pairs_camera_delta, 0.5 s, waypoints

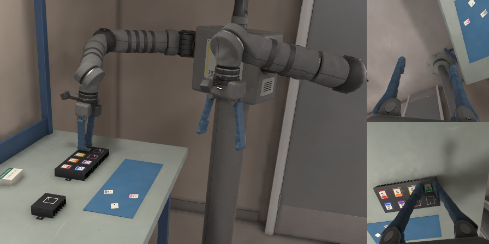R -347 77 1268, -16 93 35, 19 -32 93, 28. L 100 41 972, -6 94 33, -68 -28 68, 124. Camera 1404, 6 -94 -32

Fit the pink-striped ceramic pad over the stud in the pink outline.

R: position x=-12 y=-97 z=+48 rotation rx=-0.6 ry=+0.6 rz=-1.6 | L: position x=-97 y=+43 z=+19 rotation rx=-0.7 ry=+16.8 rz=+2.9 grip=-60
